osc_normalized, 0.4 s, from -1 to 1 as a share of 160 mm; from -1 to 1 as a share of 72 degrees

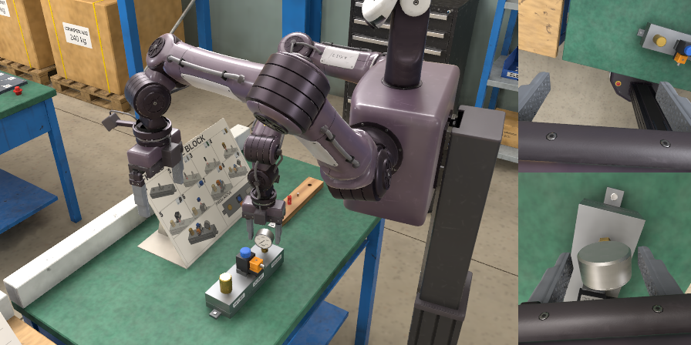R 376 -18 103, 0 -1 -100, -99 -15 0, 67. L 429 343 469, 0 0 -100, 0 -100 0, 110. Base. Camera -108 1040 1064, 36 -76 -54, -91 -41 -2

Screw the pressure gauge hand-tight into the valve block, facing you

[0.000, -0.002, 0.000, -0.001, 0.000, 0.005, 0.17, 0.000, 0.000, 0.000, 0.000, 0.000, 0.000, -1.00, 0.000, 0.000, 0.000]
